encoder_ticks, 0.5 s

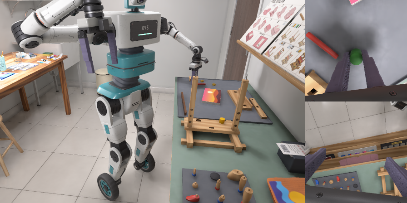R joints 150 88 -112 121 -70 114 -157, 313 -394 1149, 14 3 -99, -26 97 0, 128. L joints 102 125 -131 112 -109 65 0, 160 551 783, 0 0 -100, 10 -100 0, 26. Torso joints 397. Base. Camera 961 -850 1379, -59 68 -44, 74 67 3
3760,3047,773,3427,1255,3340,261,128,3212,3465,562,3320,806,2787,2045,26,397,0,0,2048

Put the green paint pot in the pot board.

3760,3047,773,3427,1254,3340,261,128,3192,3499,678,3390,837,2888,2061,21,397,0,0,2048
